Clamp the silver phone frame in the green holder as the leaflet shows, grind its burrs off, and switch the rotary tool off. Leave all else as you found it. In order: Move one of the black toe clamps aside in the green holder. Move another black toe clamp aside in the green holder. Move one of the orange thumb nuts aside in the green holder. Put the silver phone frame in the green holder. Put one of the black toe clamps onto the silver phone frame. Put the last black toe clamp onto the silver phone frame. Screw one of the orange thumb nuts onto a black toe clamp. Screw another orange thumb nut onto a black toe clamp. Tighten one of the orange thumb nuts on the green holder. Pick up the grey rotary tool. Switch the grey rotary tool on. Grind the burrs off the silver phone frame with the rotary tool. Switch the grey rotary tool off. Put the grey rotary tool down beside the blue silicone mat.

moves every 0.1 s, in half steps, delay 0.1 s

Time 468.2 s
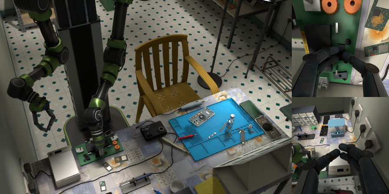C546 R388783471535558426410500457000t500491643i512505646m488505646e381763585 L444841481496600508537509408005t500511644i512489646m488489646e461753571

Rt500525485i500479488m500479488 Li500503499m500504499
Rt500523485i500480488m500480488 Lt500497499m500505498
Rt500514492i500487493m500487493 Lt500496499i500504499
Rt500507496i500493496m500493496 Lt500495498m500506498
Rt500501499i500497499m500497499
Rt500496502i500502501m500502501 Lt500494497i500506498m500507497
Rt500491504i500506503m500506503
L501498502
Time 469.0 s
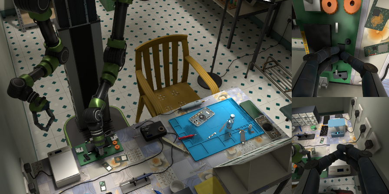C546 R388783471535558426410500457000t500498639i512501644m488501644e381763585 L444841481496600508537509408003t500509644i512489646m488490646e461753571

hold
Rt500501500i500499499m500499499 L501496502
Rt500515493i500488494m500488494 L501492504
Rt500525485i500479488m500479488 L501488504
Rt500524485i500480488m500480488 L501482502
